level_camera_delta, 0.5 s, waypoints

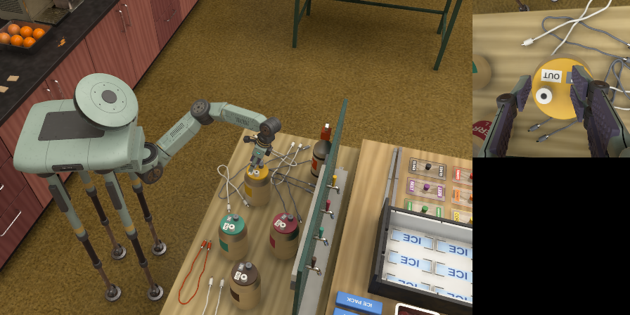R 15 1568 1356, -30 96 1, 33 9 94, 50. Base. Camera 1822, -3 75 67, 100 4 0

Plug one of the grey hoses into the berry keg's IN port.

R560500451502432499500 B500500500
